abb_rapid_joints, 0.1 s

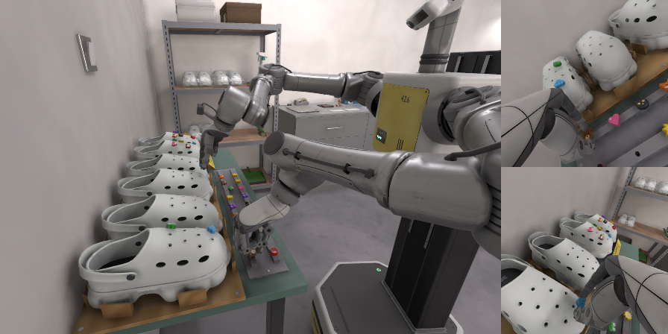R joints 92 33 -87 97 66 -95 162, 720 -27 126, 28 25 -92, 34 -93 -15, 9, tips 16 33 135, 16 67 136, 7 49 68, -11 46 61. L joints 63 73 -66 120 -132 75 -98, 569 274 30, 2 0 -100, -97 -25 -2, 7, tips 16 -35 134, 17 -68 135, 7 -47 77, -11 -44 69. Torso joints 613. Camera 586 733 430, -3 -92 -39, -100 3 -1
T_ROB_R: MoveAbsJ [92.4,32.8,-86.6,97.0,66.4,-95.0,161.8], vmax, fine, tool0;
T_ROB_R: g_MoveTo 9.2;
T_ROB_R: Set_thumb [15.6,32.6,134.5];
T_ROB_R: Set_index [16.3,67.4,136.3];
T_ROB_R: Set_middle [7.5,48.5,68.3];
T_ROB_R: Set_ring [-11.0,45.8,61.4];
T_ROB_L: MoveAbsJ [62.6,72.7,-65.9,119.7,-132.3,75.1,-97.9], vmax, fine, tool0;
T_ROB_L: g_MoveTo 6.6;
T_ROB_L: Set_thumb [16.0,-34.8,133.9];
T_ROB_L: Set_index [16.6,-67.8,135.0];
T_ROB_L: Set_middle [6.9,-47.5,77.5];
T_ROB_L: Set_ring [-11.0,-43.8,68.8];
Set_torso [612.7];

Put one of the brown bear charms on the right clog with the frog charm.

T_ROB_R: MoveAbsJ [92.4,32.8,-86.6,97.1,66.4,-95.0,161.9], vmax, fine, tool0;
T_ROB_R: g_MoveTo 0.0;
T_ROB_R: Set_thumb [16.3,42.3,132.1];
T_ROB_R: Set_index [17.2,57.6,133.8];
T_ROB_R: Set_middle [7.4,48.6,68.4];
T_ROB_R: Set_ring [-11.0,45.4,61.5];
T_ROB_L: MoveAbsJ [63.9,76.2,-63.4,121.0,-129.3,73.3,-98.4], vmax, fine, tool0;
T_ROB_L: g_MoveTo 0.0;
T_ROB_L: Set_thumb [17.0,-45.9,130.9];
T_ROB_L: Set_index [18.3,-58.6,132.2];
T_ROB_L: Set_middle [6.8,-47.4,75.3];
T_ROB_L: Set_ring [-11.0,-43.8,65.8];
